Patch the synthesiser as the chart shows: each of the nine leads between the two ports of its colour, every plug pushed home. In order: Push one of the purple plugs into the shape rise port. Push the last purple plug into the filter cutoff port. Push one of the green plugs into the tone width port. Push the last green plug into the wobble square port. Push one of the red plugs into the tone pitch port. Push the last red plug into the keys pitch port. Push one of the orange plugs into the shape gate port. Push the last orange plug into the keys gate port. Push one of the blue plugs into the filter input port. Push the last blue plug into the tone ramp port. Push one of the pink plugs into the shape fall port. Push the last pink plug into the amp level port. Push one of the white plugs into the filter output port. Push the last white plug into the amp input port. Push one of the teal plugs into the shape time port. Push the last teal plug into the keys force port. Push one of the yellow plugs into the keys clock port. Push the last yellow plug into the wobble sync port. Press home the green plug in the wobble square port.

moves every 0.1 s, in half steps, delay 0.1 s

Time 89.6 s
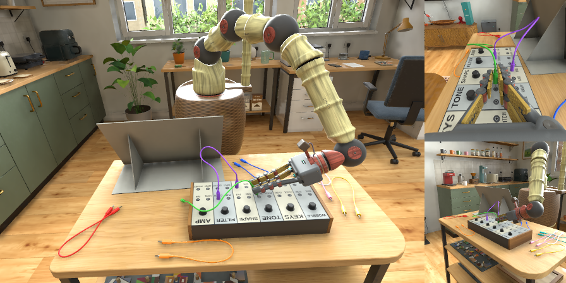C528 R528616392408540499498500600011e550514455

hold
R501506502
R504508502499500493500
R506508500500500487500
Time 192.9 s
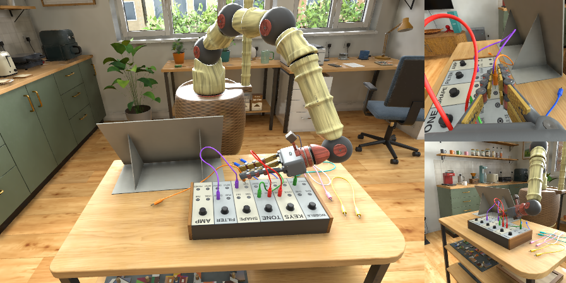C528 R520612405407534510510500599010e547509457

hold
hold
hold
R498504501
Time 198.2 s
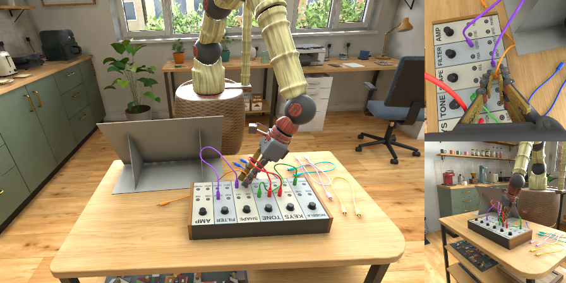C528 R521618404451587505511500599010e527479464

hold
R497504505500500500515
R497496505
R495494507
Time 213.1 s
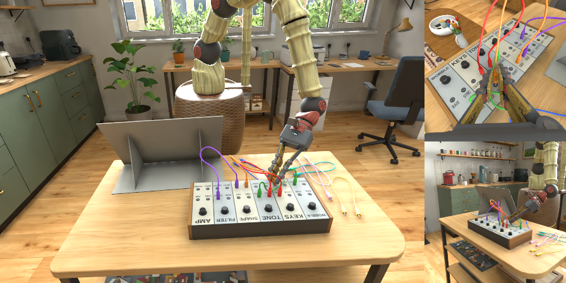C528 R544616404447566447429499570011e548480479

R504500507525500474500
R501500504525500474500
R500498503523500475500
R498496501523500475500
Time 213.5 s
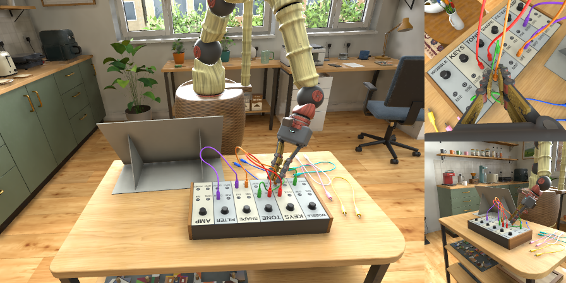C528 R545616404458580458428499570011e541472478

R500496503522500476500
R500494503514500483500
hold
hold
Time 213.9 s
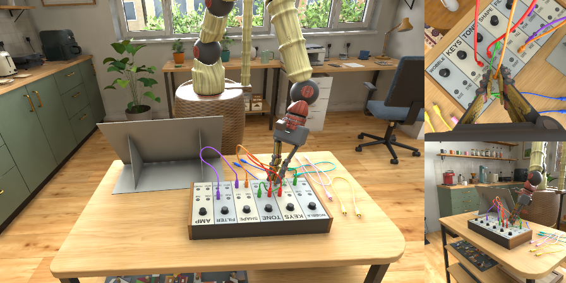C528 R545617404470590470428500570011e534467476

hold
hold
hold
hold
R500496503500500500490
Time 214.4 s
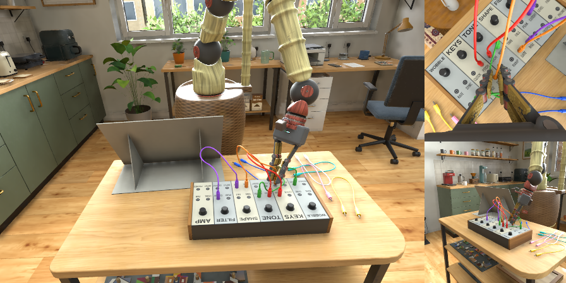C528 R545617404470591470428500570011e534467476

R498502504
R498508504
R497514503499500498500
R497514503497500500500
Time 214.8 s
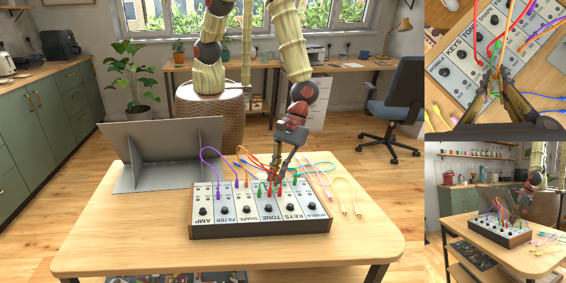C528 R545617404470590469428500570011e534468475

R498512504498500501500
R498512504498500501500
R498514504498500501500
R498512504498500501500
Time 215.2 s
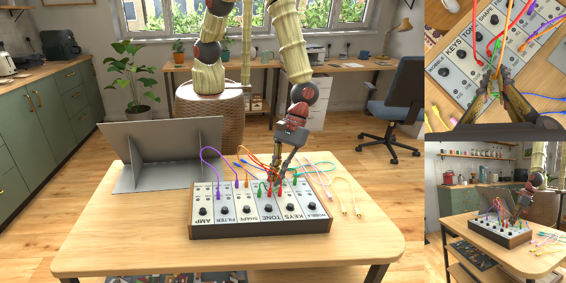C528 R545618404469589468428500570010e535469475

R498510504498500501500
R498510504498500501500
hold
hold
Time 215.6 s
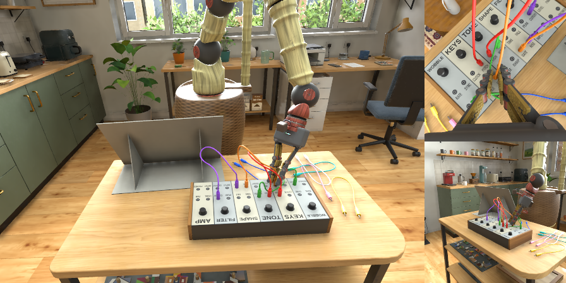C528 R545619404468588467428500570010e536470475

R495504504500500500516
R495498504
R495496504
hold
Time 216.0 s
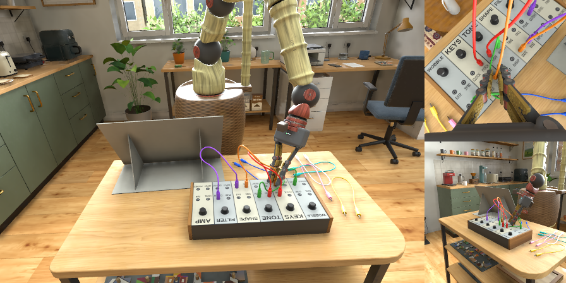C528 R545619404467588467428500570011e536469476

hold
R498494504
R503494510
R513492518
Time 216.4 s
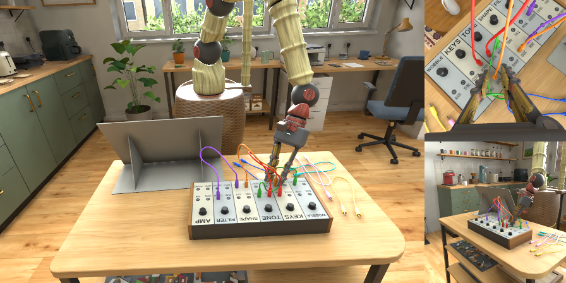C528 R545618405467588467428500570027e536469476

R522490526
R525488529
R515492521
R505494509
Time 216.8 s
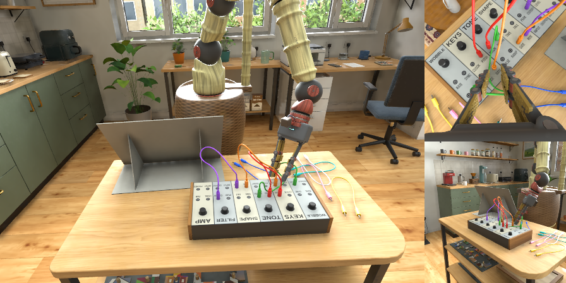C528 R550617410467588466428500570027e538468479

hold
hold
R502482506
R508462512500502500500
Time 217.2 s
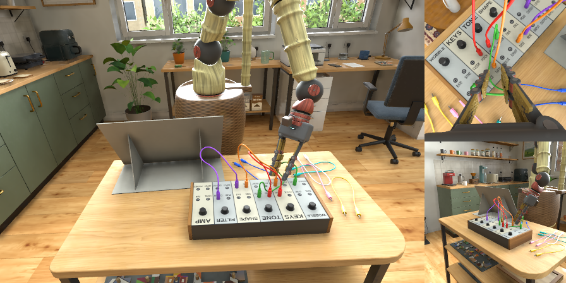C528 R550617410467588467428500570027e538467480

R512434521499508498500
R510420528500520497500
R502434530503546495497
R487470532505572493500
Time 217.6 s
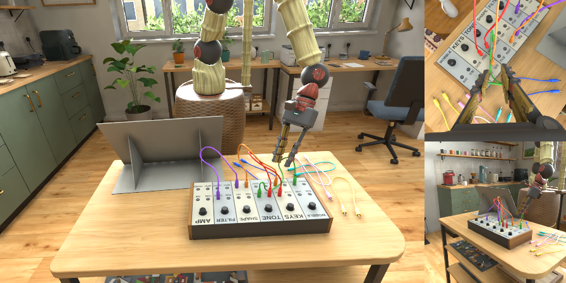C528 R552604414465589470436501577027e537460486

R479492528504584492500
R474504528505588490500
R474506528502588490500
R473506530501588492500
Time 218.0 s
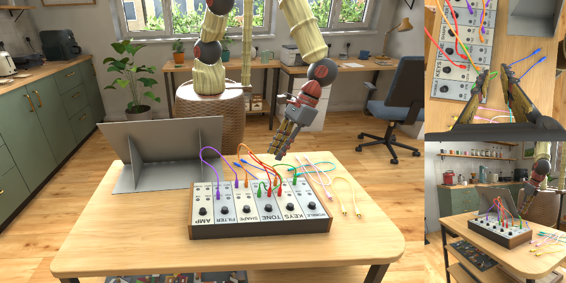C528 R549603419460592493483501599025e535461482

R475504532499588490500
R475504529497586490500
R475504529495586491500
R476506531496586493500
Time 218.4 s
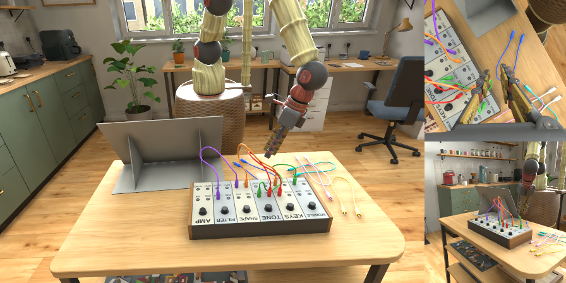C528 R543605426472595516551501586024e529461477

R476506531495586494503
R476506531493586495500
R478502529490586495500
R477504532492586496500
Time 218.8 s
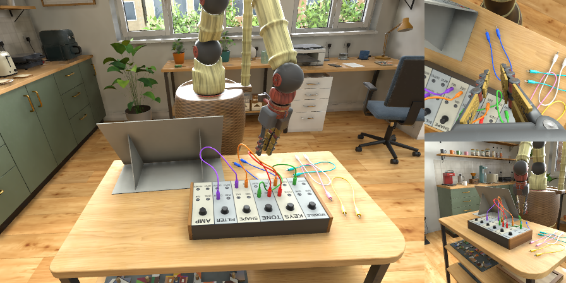C528 R539607432490596524592500539027e521459477

R477504532492586499500
R479504531490586501500
R480504530491586502500
R480504530491584502500
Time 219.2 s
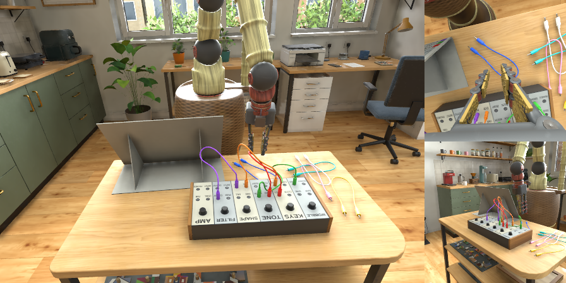C528 R534608438505598519597500476027e513455481

R479504528491584505500
R479504528492586506500
R481504527494586508500
R479506525495584510500
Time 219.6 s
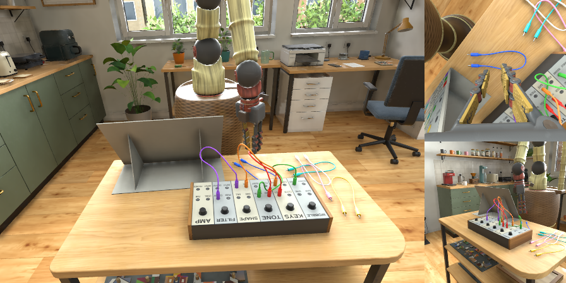C528 R530610443510599508565500424027e508451487

R479504525496584508500
R479504525498586510500
R479504525499586511500
R477506525501586510500
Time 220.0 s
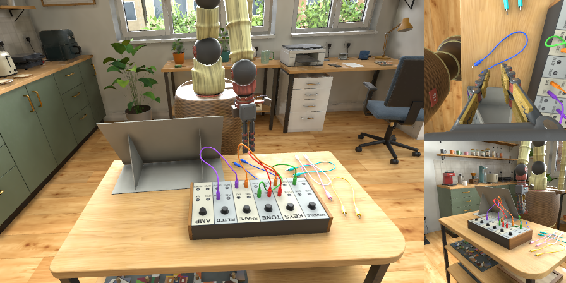C528 R526611448506600500508500400027e508448491

R475506523501586510500
R475506523503586510500
R477512522505582509500
R478520521505574509500
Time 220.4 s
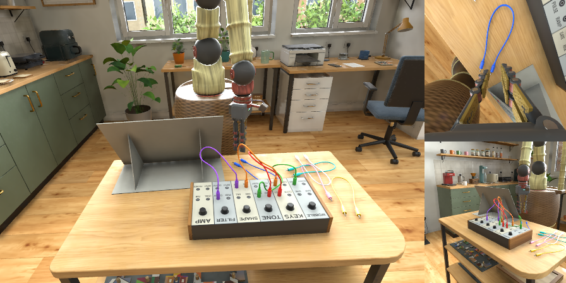C528 R522613453500600501448500414027e509447491

R484528516504550505500
R492532509501524502500
R495522504
hold
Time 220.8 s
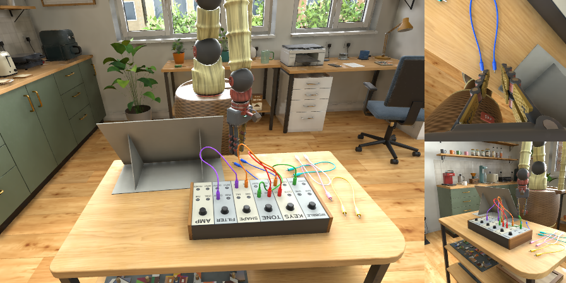C528 R519620455498600504425501434027e510451486

hold
hold
R501506502500502500500
R504520499
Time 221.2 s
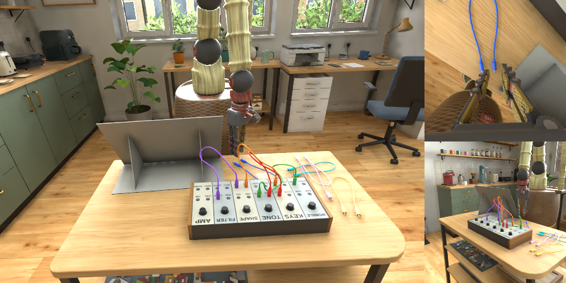C528 R519620455498600503425500434027e510452485

R507536496
R509546495
R507550499500502500500
R503544500
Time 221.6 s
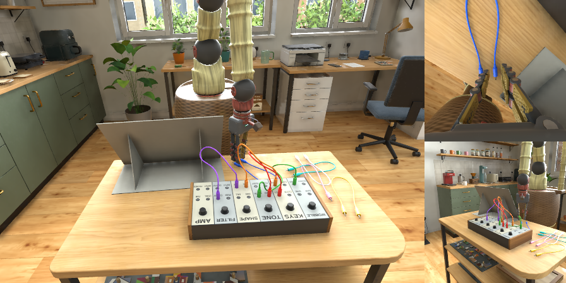C528 R521629454497600504424501435027e513458480

R498534501
R497524503
R498510504
hold
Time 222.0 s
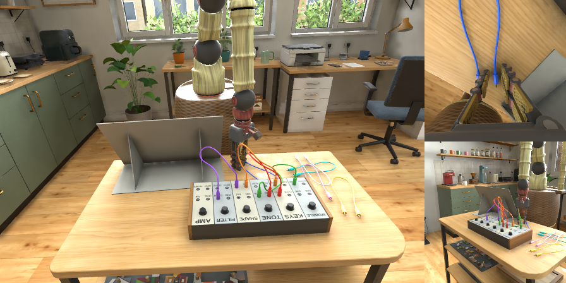C528 R521636454497600504424500436027e515465474

hold
hold
R500502500500500500480
R502502499
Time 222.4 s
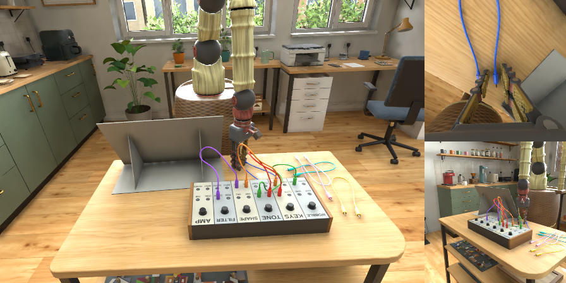C528 R521636454497600503423500436027e516465474

hold
hold
hold
hold
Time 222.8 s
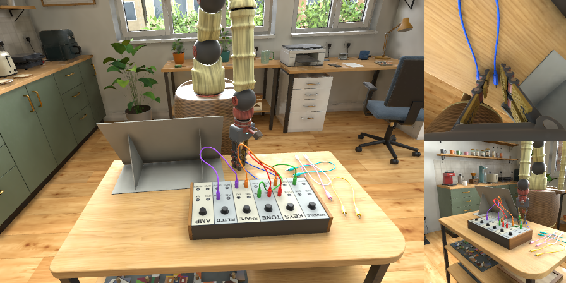C528 R522636454497600503423500436019e516465474

hold
R498498504
hold
R497498503500500500496
